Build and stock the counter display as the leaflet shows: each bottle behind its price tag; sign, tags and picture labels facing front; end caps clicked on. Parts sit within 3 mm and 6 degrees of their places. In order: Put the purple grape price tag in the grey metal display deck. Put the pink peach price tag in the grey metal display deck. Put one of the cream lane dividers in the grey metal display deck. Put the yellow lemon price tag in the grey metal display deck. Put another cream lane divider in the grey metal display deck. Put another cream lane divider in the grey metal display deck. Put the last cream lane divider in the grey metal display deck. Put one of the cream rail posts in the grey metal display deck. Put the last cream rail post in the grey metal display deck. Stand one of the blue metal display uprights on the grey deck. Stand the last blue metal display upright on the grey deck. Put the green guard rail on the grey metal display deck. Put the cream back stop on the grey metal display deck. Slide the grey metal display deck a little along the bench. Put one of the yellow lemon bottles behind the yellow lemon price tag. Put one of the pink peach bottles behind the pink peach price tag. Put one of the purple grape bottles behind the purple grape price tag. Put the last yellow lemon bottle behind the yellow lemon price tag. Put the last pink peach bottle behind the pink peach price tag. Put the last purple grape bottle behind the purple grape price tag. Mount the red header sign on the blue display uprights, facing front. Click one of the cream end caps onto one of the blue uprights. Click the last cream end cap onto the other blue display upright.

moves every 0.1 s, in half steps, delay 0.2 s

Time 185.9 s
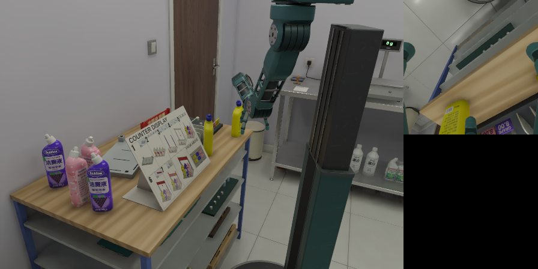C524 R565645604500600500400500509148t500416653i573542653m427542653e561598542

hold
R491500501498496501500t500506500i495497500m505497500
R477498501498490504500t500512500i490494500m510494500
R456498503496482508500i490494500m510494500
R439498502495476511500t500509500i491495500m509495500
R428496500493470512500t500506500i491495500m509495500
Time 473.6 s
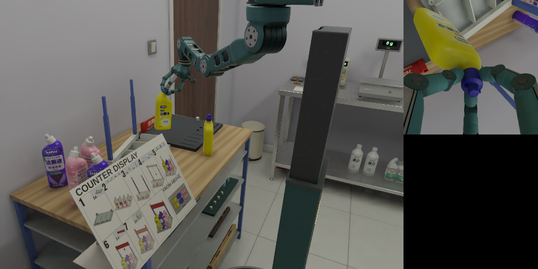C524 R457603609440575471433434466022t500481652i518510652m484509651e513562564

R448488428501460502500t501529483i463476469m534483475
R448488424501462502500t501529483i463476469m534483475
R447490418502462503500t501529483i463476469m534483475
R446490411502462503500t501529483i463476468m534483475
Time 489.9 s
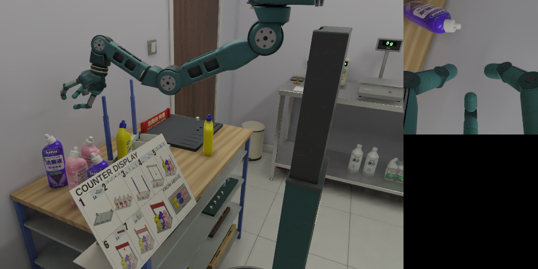C524 R383589518425565513444427539042t500471652i525515653m474515653e476565508

R520530483480532486500
R525532483478532487500
R525532483478532487500
R526534485478532490500
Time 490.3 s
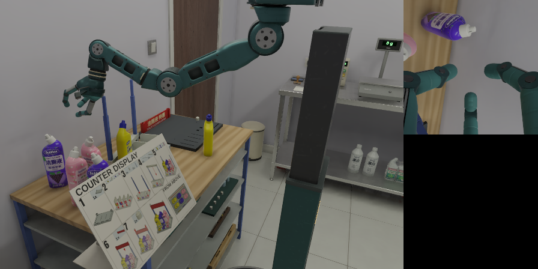C524 R387595515435573520449439561042t500471652i525515653m474515653e477566506

R529532485478530490500
R531536486479530492500
R532536488477530493500
R534538487475532494500
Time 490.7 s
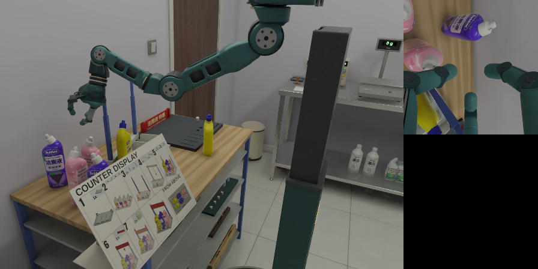C524 R393603511446581521461453579042t500471652i525515653m474515653e479570505

R535538489477530497500
R531538489480526498500
R518536494486520499500
R506532499491512501500
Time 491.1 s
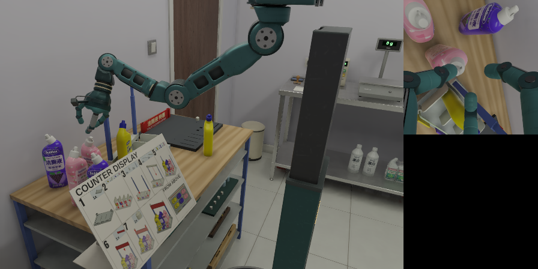C524 R400610508454587519479469592042t500471652i525515653m474515653e484578506

R501520502496506500500
R500508500
hold
hold
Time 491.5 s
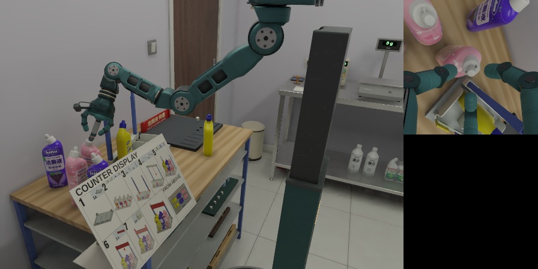C524 R402616508455588517488475596042t500471652i525515653m474515653e488582506

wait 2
R489522504500496500500
R477542509
R474550511501496502500
R477540509
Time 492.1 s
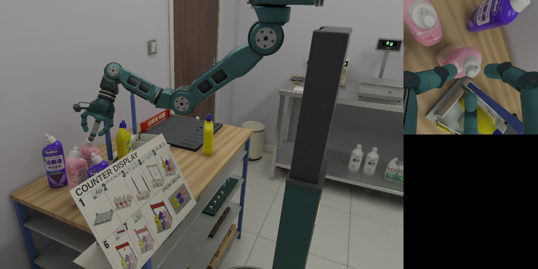C524 R401618508455588516487476596042t500471652i525515653m474515653e488581506

R487524505
hold
hold
Rt500502500i497498500m503498500
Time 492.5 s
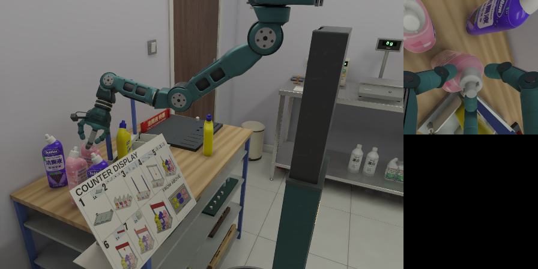C524 R397626509455588516486475596042t500471652i525515653m474515653e485579507

Rt500505500i495497500m505497500
hold
Rt500505500i495497500m505497500
Rt500505500i495497500m505497500
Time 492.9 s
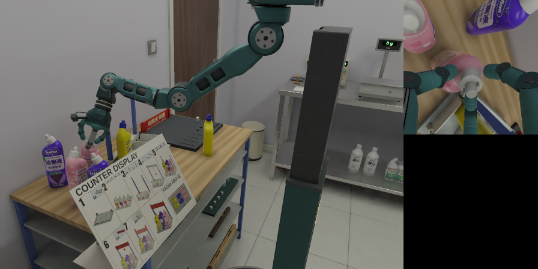C524 R397626509455588516486475596038t500473652i523513653m476514653e486579507

Rt500505500i495497500m505497500
Rt500501500i498499499m501499499
Rt500511495i484491491m516491492
Rt500522487i470483479m529483480
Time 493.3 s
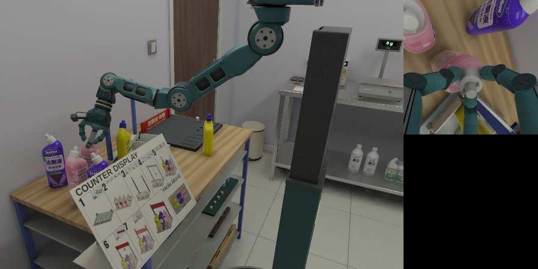C524 R397626509455588516486475596028t500478653i519511654m480511653e486579507

Rt500530481i462478469m538478470
Rt500529482i463479470
Rt500528483i464479471
Rm537479471
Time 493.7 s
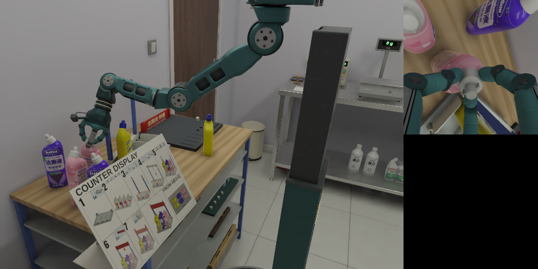C524 R397627509455588516486475596024t500481651i517510652m481511652e486579507

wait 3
R502494499
R503474501
R500450500
R492418507498506501500
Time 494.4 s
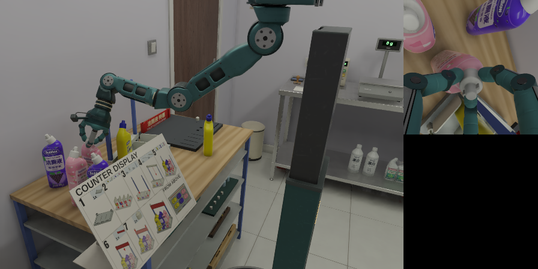C524 R397627509455588516486475596024t500481651i517510652m481511652e486579507

R489396513500510500500
R480388526500518500500
R471390538500526500500
R463396552499530498500
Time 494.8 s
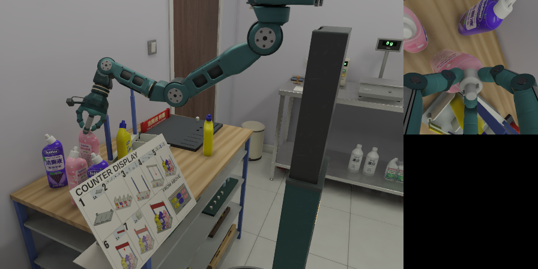C524 R395610511456588518490476596024t500481651i517510652m481511652e483575508

R464404561500532500500
R474418574501532502500
R491434587501532506500t500527484i464481472
R510452601501534506500
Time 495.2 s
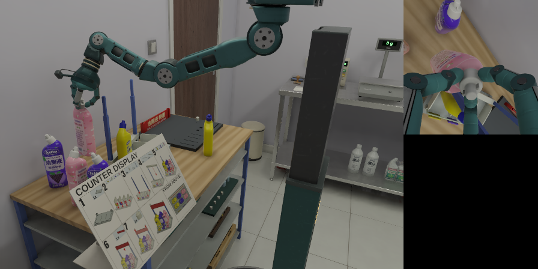C524 R388591523461588526511476596024t500481651i517510652m481511652e474559511

R530474606501534506500i464481472m537479470
R544492606501536502500i464481472
R554504600501538497500i464481472
R558508591501540497500i464481472
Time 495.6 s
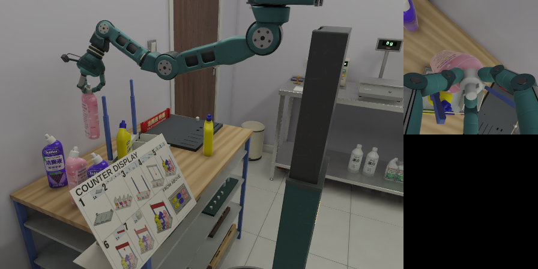C524 R390583541465587535532476592024t500481651i517510652m481511652e474554520

R562514582502540499500i464481472
R562518575500540500500i464481472m537479471
R563520567499540498500i464481472m537479470
R562522561499540498500i464481472
